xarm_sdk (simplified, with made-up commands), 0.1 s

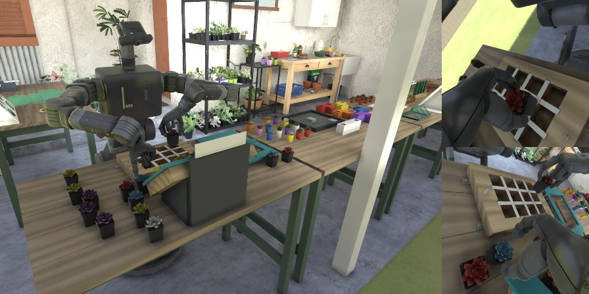R 525 -171 104, 0 0 -100, -68 73 0, 63, tips 15 8 124, 23 86 126, 7 87 125, -10 41 66, -21 39 60. L 343 63 135, 1 1 -100, 51 86 1, 51, tips 15 -14 124, 24 -79 125, 6 -80 125, -11 -42 56, -22 -41 51. Base. Camera 1442 -512 627, -72 56 -41, 61 80 3
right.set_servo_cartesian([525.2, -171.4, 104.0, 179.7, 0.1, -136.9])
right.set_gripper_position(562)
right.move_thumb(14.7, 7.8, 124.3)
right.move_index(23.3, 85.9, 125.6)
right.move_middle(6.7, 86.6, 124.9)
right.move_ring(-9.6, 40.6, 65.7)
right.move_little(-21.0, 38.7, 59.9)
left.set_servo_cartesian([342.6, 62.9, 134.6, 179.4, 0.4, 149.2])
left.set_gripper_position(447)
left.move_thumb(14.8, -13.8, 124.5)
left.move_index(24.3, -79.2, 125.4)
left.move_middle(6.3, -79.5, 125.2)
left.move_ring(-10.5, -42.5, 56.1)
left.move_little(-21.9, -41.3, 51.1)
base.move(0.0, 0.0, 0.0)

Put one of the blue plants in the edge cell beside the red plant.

right.set_servo_cartesian([525.0, -171.5, 103.6, 179.8, 0.1, -136.9])
right.set_gripper_position(563)
right.move_thumb(14.7, 7.6, 124.3)
right.move_index(23.3, 86.1, 125.6)
right.move_middle(6.7, 86.8, 124.9)
right.move_little(-20.8, 38.6, 60.0)
left.set_servo_cartesian([300.8, 35.3, 128.7, 179.8, 0.0, 139.7])
left.set_gripper_position(317)
left.move_thumb(15.7, -25.8, 123.4)
left.move_index(23.6, -73.2, 125.3)
left.move_middle(6.4, -73.8, 124.2)
left.move_ring(-10.7, -42.7, 55.8)
left.move_little(-21.1, -40.5, 51.7)
base.move(0.1, -0.2, 0.0)
